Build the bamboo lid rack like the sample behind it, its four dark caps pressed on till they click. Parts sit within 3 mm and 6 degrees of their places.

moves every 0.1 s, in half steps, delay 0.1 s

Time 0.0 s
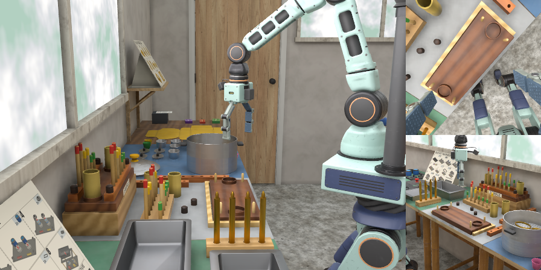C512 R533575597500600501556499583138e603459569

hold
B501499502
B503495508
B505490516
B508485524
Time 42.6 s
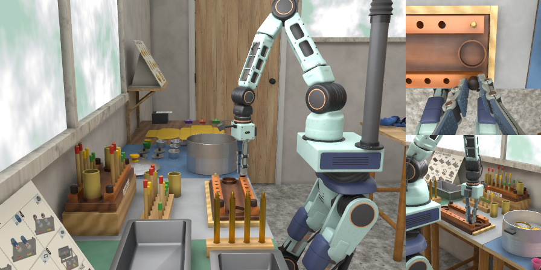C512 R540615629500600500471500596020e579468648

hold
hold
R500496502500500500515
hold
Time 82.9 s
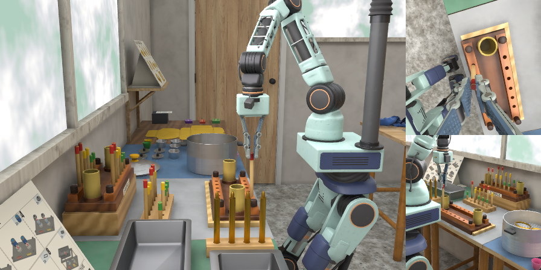C512 R542582568500600500400500497011e576464632

R500536500
R500536500
R500528500
hold
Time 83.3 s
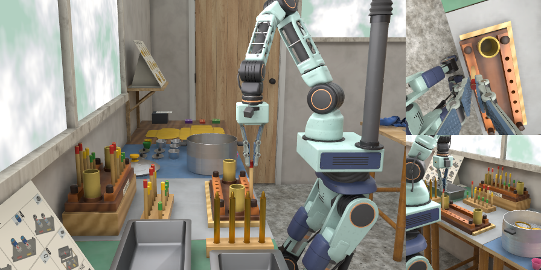C512 R542589567500600500400500497011e571466630

hold
R500508502500500500515
hold
hold
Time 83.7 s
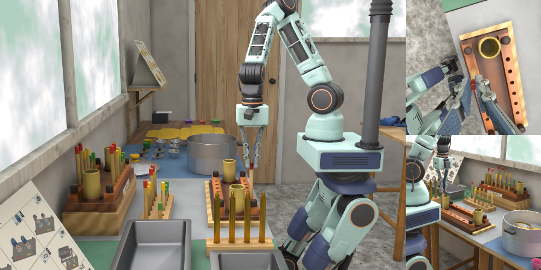C512 R542590567500600500400500497015e571467630

hold
hold
R500500500
hold
hold
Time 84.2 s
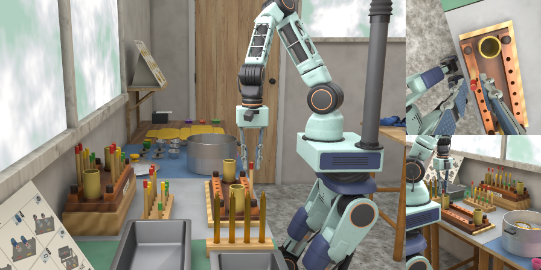C512 R542591567500600500400500497026e571467630

R498456500
R492416497e545482522
R464426488e508498514
R429460476
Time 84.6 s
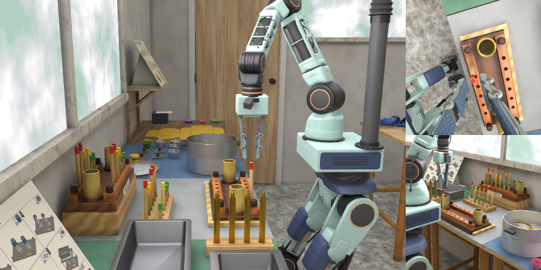C512 R540580567500600500400500497026e576464632

R406484466
R401494463
R400500465
R398502465500498502503
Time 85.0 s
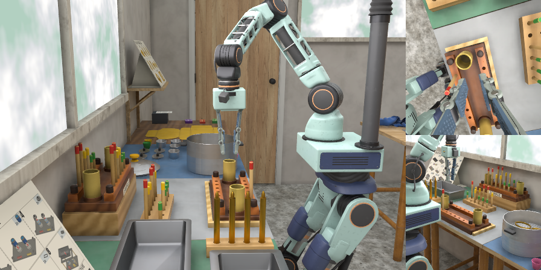C512 R520576560501600500400501497026e564470630

R400500465e433552475
R400498465
R398500465
R401500463
